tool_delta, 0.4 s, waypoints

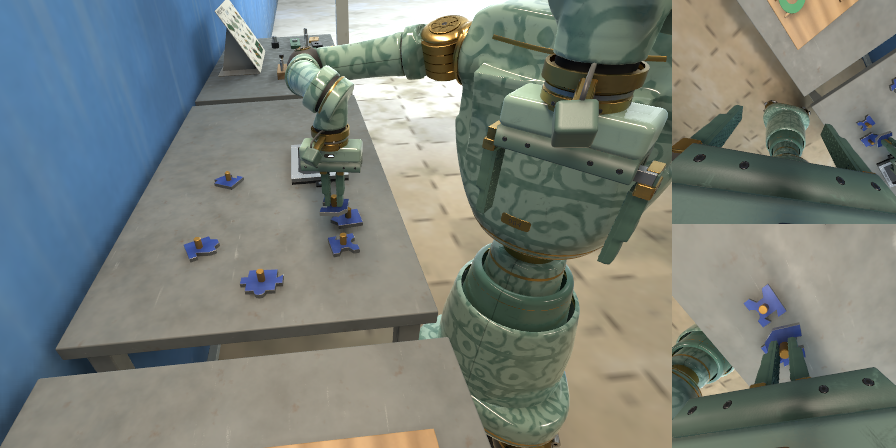R -21 433 672, 0 100 -1, -99 0 14, 13. L 194 240 318, 0 100 0, -71 0 71, 110. Base. Camera 516, -2 59 81, 100 4 0

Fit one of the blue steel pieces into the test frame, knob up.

R401552498499499565487 L500500500500500500500 B500500500
